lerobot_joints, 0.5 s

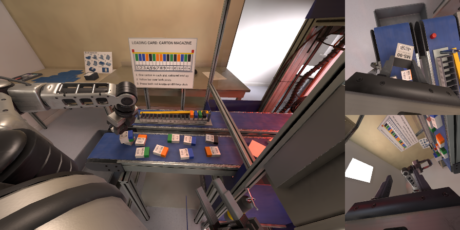R joints 17 45 -83 132 -104 -28 56, 253 44 1054, 47 84 26, -24 40 -88, 57. L joints 95 93 -104 131 67 -103 -44, 274 449 1012, -8 42 -90, 99 16 -1, 43. Torso joints 486. Base. Head 36 38. Camera 111 51 1372, 64 46 -62, 59 -81 0
{"right_j1.pos": 16.7, "right_j2.pos": 44.7, "right_j3.pos": -82.7, "right_j4.pos": 132.0, "right_j5.pos": -103.5, "right_j6.pos": -27.8, "right_j7.pos": 56.5, "right_grip.pos": 52, "left_j1.pos": 95.3, "left_j2.pos": 93.2, "left_j3.pos": -104.1, "left_j4.pos": 130.7, "left_j5.pos": 67.0, "left_j6.pos": -102.9, "left_j7.pos": -43.9, "left_grip.pos": 39, "t1.pos": 486.1, "forward.pos": 0.0, "left.pos": 0.0, "turn_left.pos": 0.0, "pan.pos": 36.0, "tilt.pos": 37.9}

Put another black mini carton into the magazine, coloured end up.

{"right_j1.pos": 16.8, "right_j2.pos": 44.7, "right_j3.pos": -82.8, "right_j4.pos": 131.9, "right_j5.pos": -103.7, "right_j6.pos": -27.9, "right_j7.pos": 56.6, "right_grip.pos": 52, "left_j1.pos": 100.7, "left_j2.pos": 75.3, "left_j3.pos": -100.4, "left_j4.pos": 104.0, "left_j5.pos": 91.1, "left_j6.pos": -90.5, "left_j7.pos": -45.8, "left_grip.pos": 35, "t1.pos": 486.6, "forward.pos": -0.2, "left.pos": 0.0, "turn_left.pos": 0.0, "pan.pos": 35.9, "tilt.pos": 37.9}
